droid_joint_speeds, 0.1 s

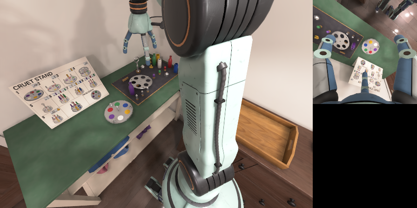R joints 28 7 79 4 87 -118, 402 -199 1225, 0 0 -100, 0 100 0, 142, tips 0 -82 147, 71 41 147, -71 41 147. Torso joints 261. Base. Camera 17 154 1503, 41 -47 -78, -76 -65 0

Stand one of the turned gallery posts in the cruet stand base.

[0.04, -0.12, 0.13, 0.01, -0.04, -0.04, 0.00, 0.000, 0.000, 0.000, 0.000, 0.000, 0.000, 0.000, 0.000, 0.000, 0.000, 0.191, -0.071, -0.03]
